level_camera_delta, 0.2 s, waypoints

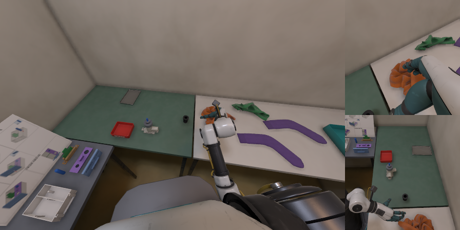R 219 514 443, -38 69 62, 85 -1 53, 96, tips 15 -12 123, 21 106 124, 4 106 125, -13 107 122, -28 104 102. Base. Camera 719, 0 77 64, 100 0 0

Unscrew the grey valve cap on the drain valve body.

R487505527480487486500t500500500 B500500500
